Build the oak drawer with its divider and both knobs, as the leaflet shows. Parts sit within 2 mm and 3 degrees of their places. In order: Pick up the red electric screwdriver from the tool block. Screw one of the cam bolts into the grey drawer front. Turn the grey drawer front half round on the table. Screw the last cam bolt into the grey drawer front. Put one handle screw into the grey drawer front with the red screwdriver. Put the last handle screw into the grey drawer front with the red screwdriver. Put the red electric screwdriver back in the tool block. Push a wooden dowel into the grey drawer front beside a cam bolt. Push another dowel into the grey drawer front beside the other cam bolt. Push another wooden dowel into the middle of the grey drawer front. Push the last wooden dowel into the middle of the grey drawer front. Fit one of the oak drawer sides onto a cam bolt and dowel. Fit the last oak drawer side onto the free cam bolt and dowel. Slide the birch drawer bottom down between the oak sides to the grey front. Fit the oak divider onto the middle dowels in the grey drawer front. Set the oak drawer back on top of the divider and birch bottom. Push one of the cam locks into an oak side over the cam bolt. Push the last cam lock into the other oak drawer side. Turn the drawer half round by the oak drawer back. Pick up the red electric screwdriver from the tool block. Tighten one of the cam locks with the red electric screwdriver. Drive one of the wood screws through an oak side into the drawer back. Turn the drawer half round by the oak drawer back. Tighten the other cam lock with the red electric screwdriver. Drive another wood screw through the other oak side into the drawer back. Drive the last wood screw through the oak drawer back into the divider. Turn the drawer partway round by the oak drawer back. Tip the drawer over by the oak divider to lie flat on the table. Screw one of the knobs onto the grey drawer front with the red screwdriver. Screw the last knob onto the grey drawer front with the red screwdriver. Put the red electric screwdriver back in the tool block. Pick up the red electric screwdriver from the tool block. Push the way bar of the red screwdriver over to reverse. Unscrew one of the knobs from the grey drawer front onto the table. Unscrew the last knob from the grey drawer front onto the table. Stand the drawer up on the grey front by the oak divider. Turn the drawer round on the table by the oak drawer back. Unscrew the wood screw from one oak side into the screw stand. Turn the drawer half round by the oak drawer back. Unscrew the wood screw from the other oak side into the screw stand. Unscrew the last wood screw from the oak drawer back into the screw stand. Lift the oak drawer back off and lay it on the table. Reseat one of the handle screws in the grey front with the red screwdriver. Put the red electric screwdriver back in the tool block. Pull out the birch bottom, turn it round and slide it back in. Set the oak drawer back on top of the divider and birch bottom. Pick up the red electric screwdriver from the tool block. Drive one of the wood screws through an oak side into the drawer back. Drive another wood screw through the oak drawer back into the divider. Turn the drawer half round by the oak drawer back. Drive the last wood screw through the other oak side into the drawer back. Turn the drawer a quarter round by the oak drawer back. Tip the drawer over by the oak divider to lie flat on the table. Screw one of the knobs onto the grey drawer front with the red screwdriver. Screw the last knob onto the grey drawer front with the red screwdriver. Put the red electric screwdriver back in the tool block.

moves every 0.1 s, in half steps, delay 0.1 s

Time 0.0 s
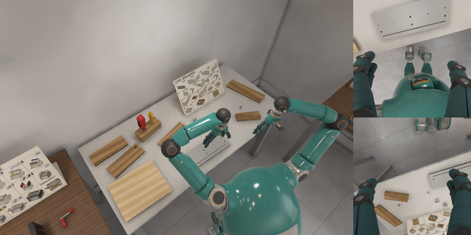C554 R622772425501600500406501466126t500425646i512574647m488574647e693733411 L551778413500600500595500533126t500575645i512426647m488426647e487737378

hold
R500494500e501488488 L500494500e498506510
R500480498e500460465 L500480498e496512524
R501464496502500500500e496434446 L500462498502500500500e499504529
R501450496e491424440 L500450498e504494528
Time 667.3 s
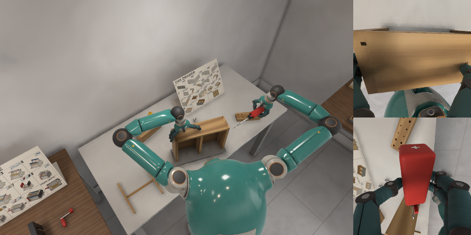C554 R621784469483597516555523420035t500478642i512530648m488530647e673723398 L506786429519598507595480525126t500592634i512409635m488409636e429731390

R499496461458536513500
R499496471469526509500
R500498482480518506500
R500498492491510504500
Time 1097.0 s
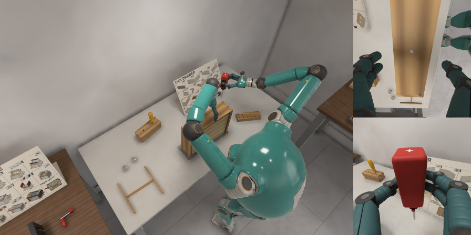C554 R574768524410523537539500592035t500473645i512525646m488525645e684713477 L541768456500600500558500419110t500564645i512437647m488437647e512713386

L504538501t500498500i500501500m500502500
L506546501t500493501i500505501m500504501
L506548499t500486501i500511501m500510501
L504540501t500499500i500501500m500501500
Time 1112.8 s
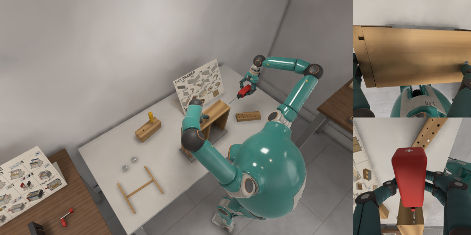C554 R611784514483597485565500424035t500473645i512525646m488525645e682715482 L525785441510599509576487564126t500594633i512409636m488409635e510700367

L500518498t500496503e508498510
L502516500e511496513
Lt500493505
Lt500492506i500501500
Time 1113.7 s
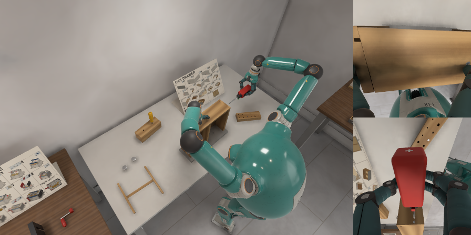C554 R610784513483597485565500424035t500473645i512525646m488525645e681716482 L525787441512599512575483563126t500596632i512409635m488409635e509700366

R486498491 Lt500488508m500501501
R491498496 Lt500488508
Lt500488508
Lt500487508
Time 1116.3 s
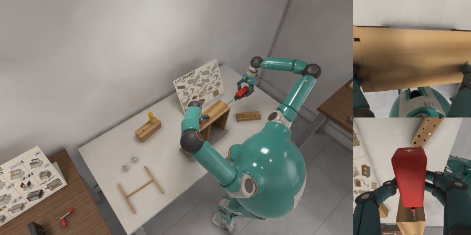C554 R606784510483597485565500424035t500473645i512525646m488525645e680717484 L525786441512598512575483563126t500593633i512409635m488409636e509700366

R500498502 L500500500500500500500t500480511
hold
L500506500t500485507
Lt500489505
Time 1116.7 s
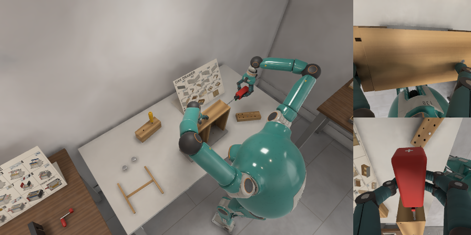C554 R605784510483597485565500424035t500473645i512525646m488525645e680717484 L525785441515598515575479563126t500586639i512408636m488409636e508701364

Lt500491504i500503502m500502501
Lt500492503
R498500500 Lt500494503i500504502
R495500497 Lt500495503m500501501
R491498494 Lt500496502
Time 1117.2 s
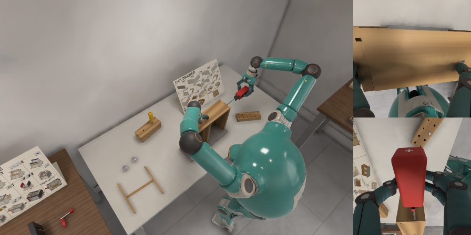C554 R605784510483597485566500424035t500473645i512525646m488525645e680717484 L525785442514598514575480563126t500586638i512409636m488410636e508700364

R488498491 L500508500t500496502
R486498489 Lt500497502i500502501m500501501
R484498488 Lt500499501
R484498488 Lt500500501
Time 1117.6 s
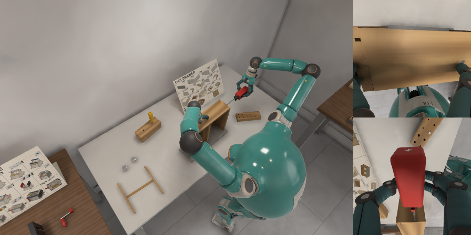C554 R605784510484598485565499424035t500473645i512525646m488524645e680718485 L525785442514598514575481563126t500586637i512409635m488409635e508701364

R484498488t500543477m500465484 Lt500500501
R486498489 Lt500499500
R484498488t500545474i500466486m500467487 Lt500499500i500505503m500505503
R485498486 Lt500499500m500506504
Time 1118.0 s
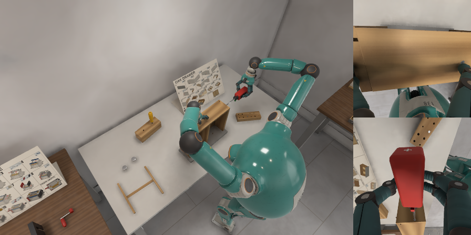C554 R604784509484598485565499424035t500472645i512524645m488524645e679718486 L524786441513598513575481563126t500590636i512407634m488406634e508701364

R485498486 Lt500499500i500506504
R485498486 Lt500500501m500507504
R482498488 Lt500500501i500507505m500508505
R482496488 Li500508505m500509505
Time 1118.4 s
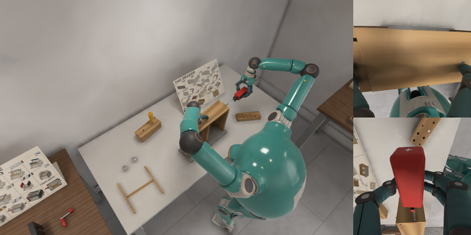C554 R603784508485598485565498424035t500472645i512524645m488524645e679719486 L524786441513598513575482564126t500591635i512406634m488406633e508701364

R483496486 Li500509506m500509506
Lt500498501i500510506
Li500511506m500510506
R483498486
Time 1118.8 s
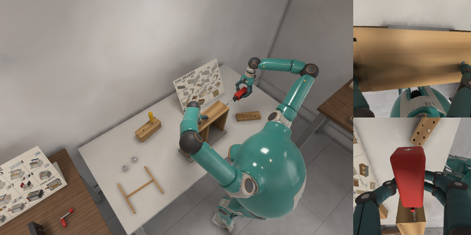C554 R603784508485598485565498424035t500472645i512525646m488524645e679719486 L523786441513598513575482564126t500592634i512406633m488406633e508701364

Li500512507m500512507
Lm500512507
R483496484 Li500512507
Lm500513507
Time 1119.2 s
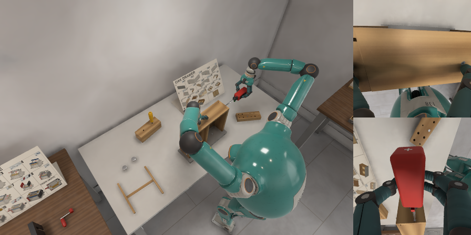C554 R603784508485598485565498424035t500472645i512525646m488524645e679719486 L523786440512598512575482564126t500593634i512407634m488407634e508701364

R481496485 Lm500513508
Li500513508m500513508
Lt500497502m500513508
Li500514508m500514508
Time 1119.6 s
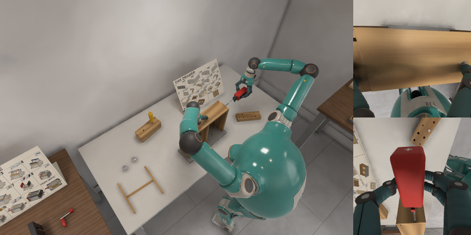C554 R603784508485598485565498424035t500473645i512525646m488525645e679719487 L523786440512598512575482564126t500592634i512407634m488407634e508701364

R483498484 Li500515509m500515509
Li500516509m500516509
hold
Li500517510m500517510
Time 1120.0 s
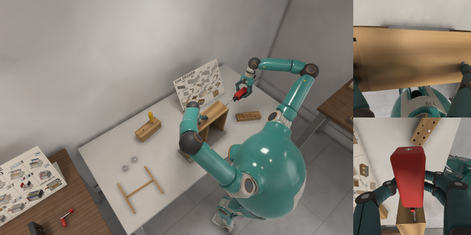C554 R603784508485598485565499424035t500473645i512525646m488525645e679719486 L523786440513598512575482564126t500592634i512406633m488406633e508701364

Li500517510m500517510
Li500518510m500518510
R483496486 Li500519510
R484496488 Lm500519511
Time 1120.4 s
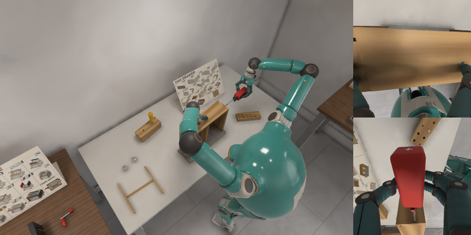C554 R603784508485598485565499424035t500473645i512525646m488525645e679719486 L523786440513598512575482564126t500592634i512406633m488406633e508701364

R486496489 Li500520511m500519511
R488498489 Lm500520511
R488498489
R488498489 Lt500497502i500520511m500520511
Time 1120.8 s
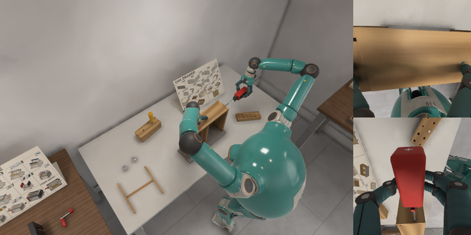C554 R603784509485598485565499424035t500473645i512525646m488525645e679718486 L523786440513598512575482564126t500592634i512407634m488407634e508701364

R488498491 Lm500521511
R488498491
Li500521511m500521511
R488498489 Lm500521511
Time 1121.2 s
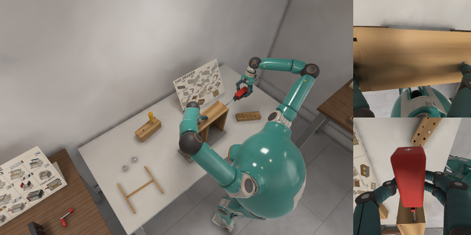C554 R604784509484598485565499424035t500473645i512525646m488525645e679718486 L523786440512598512575483564126t500592634i512408634m488408634e508701364

R490498491 Lt500496502i500521511
Lm500521511
Li500521511m500521511
hold
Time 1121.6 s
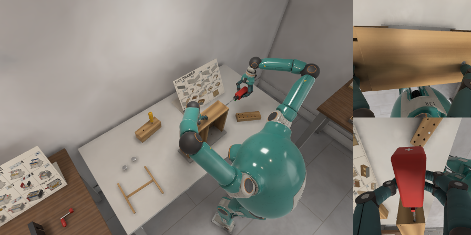C554 R604784510484598485565499424035t500473645i512525646m488525645e679718485 L523786440512599512575483564126t500592634i512409635m488409635e508700364

Lt500496503
Lm500521511
Li500521511
hold
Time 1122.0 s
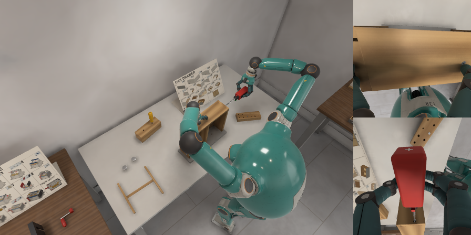C554 R605784510484598485565499424035t500473645i512525646m488525645e680718485 L523786440512599512575483564126t500593634i512409635m488409635e508700364

R486496489 Lt500495503
R488496489
R488498489
R488498489 Li500520511
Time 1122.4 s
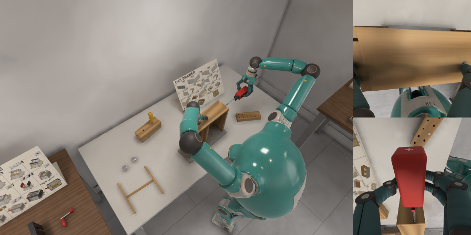C554 R605784510484598485565499424035t500473645i512525646m488525645e680717485 L523786440512599512575483564126t500592634i512409635m488409635e508700364

R488498491
R488498491 Lt500495503
R488498491
R488498489
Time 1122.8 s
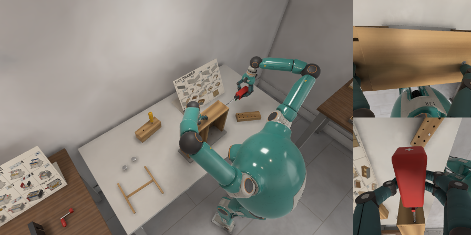C554 R605784511484598485565499424035t500473645i512525646m488525646e680717485 L523786440512599512575483564126t500592634i512409635m488410636e508700364

R490498489 Lm500519510
hold
R488496491
Lt500496503
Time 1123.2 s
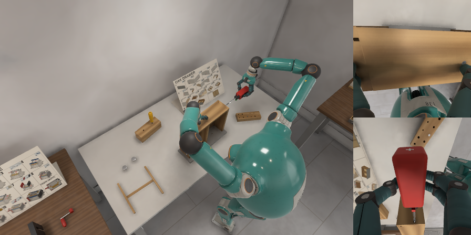C554 R606784511484598486565499424035t500474645i512526646m488525646e680717484 L523786440512599512575483564126t500592634i512409636m488410636e508700364

Lm500518509
Lm500517509
R488498489 Li500519509
hold
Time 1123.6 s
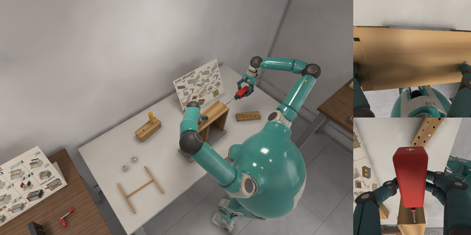C554 R606784511484598486565499424035t500474645i512526646m488526646e680717484 L523786440512599512575483564126t500592634i512410636m488411636e508700364

Li500518509m500516509
R488498489
R490498489 Li500516508m500516508
Lm500516508
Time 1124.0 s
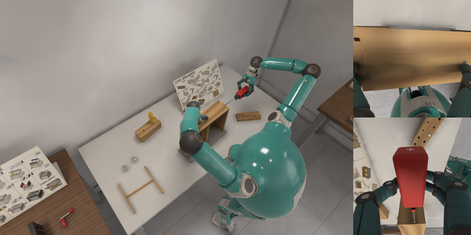C554 R606784511484598486565499424035t500474645i512526646m488526646e680717484 L523786440512599512575483564126t500592634i512411636m488410636e508700364

R490498491 Li500515508m500515508
hold
Li500514508
Lm500514507
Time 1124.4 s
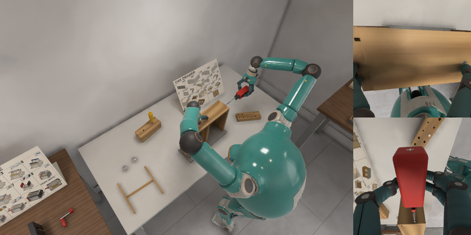C554 R606784511484598486565500424035t500474645i512526646m488526646e680717484 L523786440512599512575483564126t500592634i512411636m488411636e508700364

Li500514508m500513507
Li500514508
R490498491
Li500514508
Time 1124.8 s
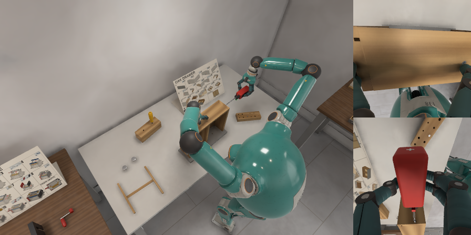C554 R606784511484598486565499424035t500474645i512526646m488526646e680717484 L523786440512599512575483564126t500592634i512410636m488410636e508700364

Lm500512507
hold
Li500514508
Li500514508m500512507
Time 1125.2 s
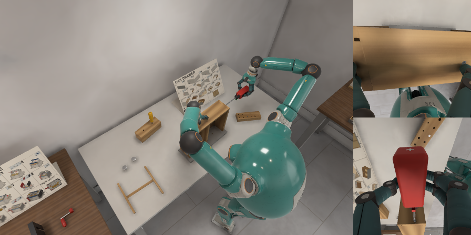C554 R606784511484598485565500424035t500474645i512526646m488526646e680717484 L523786441512599512575483564126t500592635i512409636m488410636e508700364

Li500514507
Lm500512506
hold
hold
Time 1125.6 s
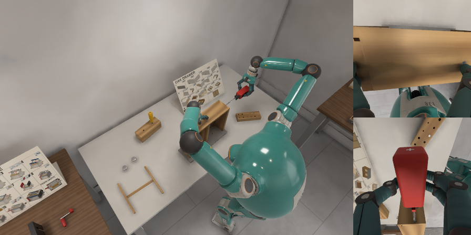C554 R606784511484598485565500424035t500474645i512526646m488526646e680717484 L524786441512598512575483564126t500592635i512410636m488409636e508700364

hold
Lm500511506
Li500512507
Lm500510506
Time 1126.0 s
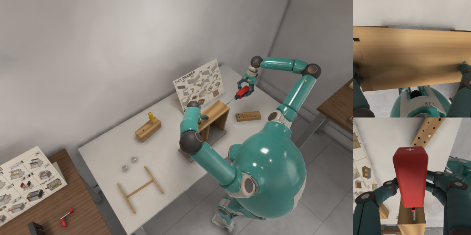C554 R606784511484598485565500424035t500474645i512526646m488526646e680717484 L524786441512598512575483564126t500592635i512410636m488410636e508700364

hold
hold
Li500512507m500510506
Lt500497502
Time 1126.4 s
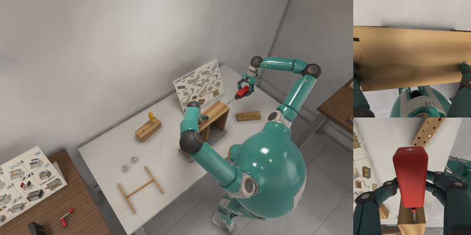C554 R606784511484598485565500424035t500474645i512526646m488526646e680717484 L524786441512598512575482564126t500592635i512409635m488410635e508700364

Ri500464484m500464485
hold
hold
hold
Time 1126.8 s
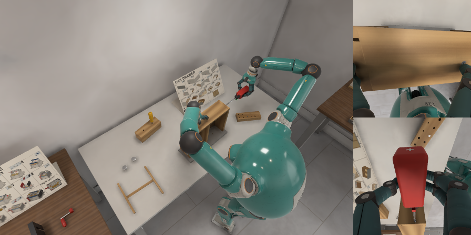C554 R606784511484598485565500424035t500474645i512526646m488526646e680717484 L524786441512598512575482564126t500592635i512409635m488409635e508700364

hold
hold
hold
Lt500497501
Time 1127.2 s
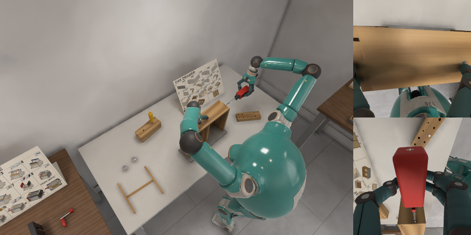C554 R606784511484598485565500424035t500474645i512526646m488526646e680717484 L524786441512598512575482564126t500592635i512409635m488409635e508700364

hold
hold
R492498492 Lt500498502i500512507
R493498494 Lm500510507
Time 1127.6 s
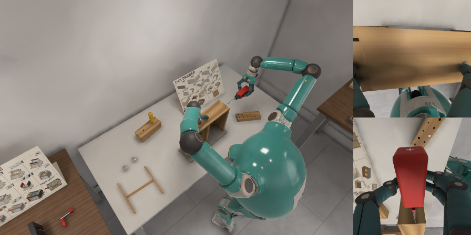C554 R606784511484598485565499424035t500474645i512526646m488526646e680717484 L524786441512598512575483564126t500592634i512409635m488409635e508700364

R497498497
R498498500
R502498500
R503500503 Lm500511506
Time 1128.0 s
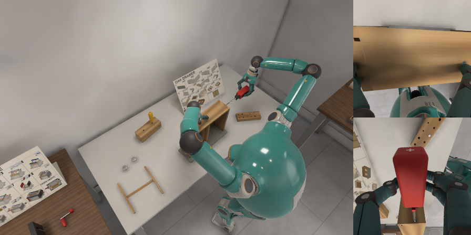C554 R607784512483597485565500424035t500474645i512526646m488526646e680717484 L524786441512598512575483564126t500592634i512410636m488408636e509700365

R505500505
R507498506 Li500510505
R505498505 Li500508504m500508504
R505498503 Lm500506503
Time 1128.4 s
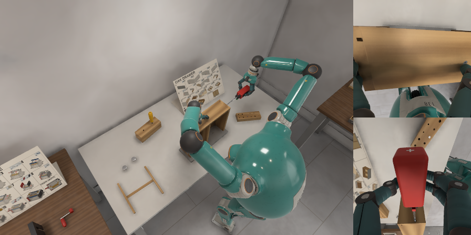C554 R608784513483597485565500424035t500474645i512526646m488526646e681716483 L524786441512599512575483564126t500592634i512413638m488412638e509700365

Li500504503
R501498502 Lt500496502i500503502m500503502
Li500502501m500502501
Li500501501m500501501
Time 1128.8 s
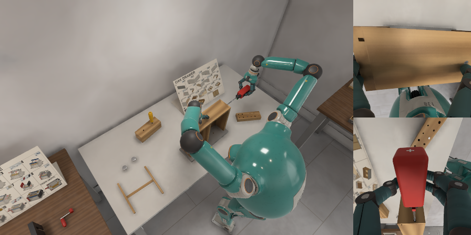C554 R609784513483597485565500424035t500474645i512526646m488526646e681716483 L525786441512599512575483564126t500592634i512414638m488414638e509700365

Li500501500m500501500
Lt500497502i500500501m500499500
Li500500501
R500500498 Li500499500m500499500
hold
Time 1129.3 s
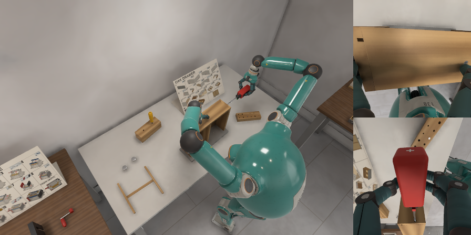C554 R609784513483597485565500424035t500474645i512526646m488526646e681716483 L525786442512598513575482563126t500592634i512411637m488411637e509700365

Li500501500m500500499
hold
Li500500499
R500498500 Lm500499499
R501498502 Lt500498502
R503498503 Li500499500m500499500
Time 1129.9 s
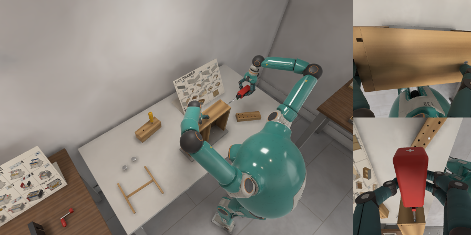C554 R609784513483597485565500424035t500474645i512526646m488526646e681716482 L525786442513598513575482563126t500592634i512410636m488410636e509700365

R505498503 Li500499500
R507498506
R509500506
R510500509
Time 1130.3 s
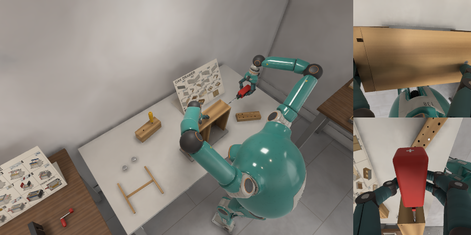C554 R609784514483597485565500424035t500474645i512526646m488526646e681716482 L525786442513598513575482563126t500592635i512409636m488409636e509700365

R512498509
R514498511
R514498511
R515498514
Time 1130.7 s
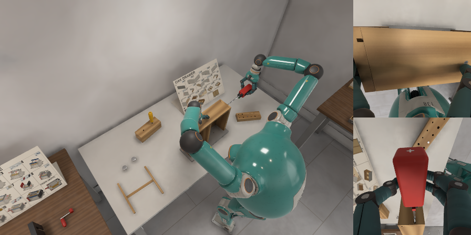C554 R612784516482597485565500424035t500474645i512526646m488526646e681715481 L525786442513598513575482563126t500592635i512409636m488409636e509700365

R519498517
R517498514 Lt500497501
hold
R501498502
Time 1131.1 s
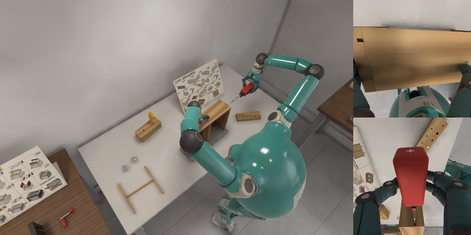C554 R616784518483597485565500424035t500474645i512526646m488526646e682715480 L525786442513598513575482563126t500592635i512409636m488409636e509700365

hold
hold
R504504499496506499500 L497494497
R509508496489512495500 L493484494
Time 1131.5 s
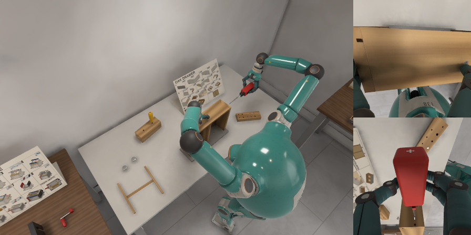C554 R616784519483597485565500424035t500474645i512526646m488526646e682715480 L525786442513598513575482563126t500592634i512409636m488409636e509700365

R518516492477524493500 L490462491t500498502
R525522489467534490500 L486444489t500501500
R529526488462542489500 L478438472501500502500t500502499
R530526486460544487500 L465448455503500503500t500502499
